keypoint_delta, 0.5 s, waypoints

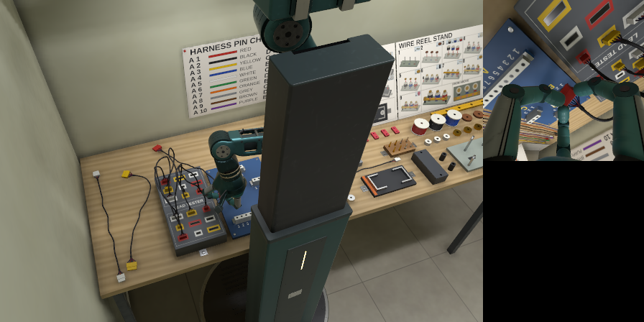R -37 1055 793, -18 94 27, -62 -32 71, 21, tips 0 -7 129, 22 13 138, -21 12 139. Base. Camera 1924, 1 75 67, 100 -2 0

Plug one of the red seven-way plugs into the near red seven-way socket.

R444505417505499495538513483t500501500i474485481m525485481
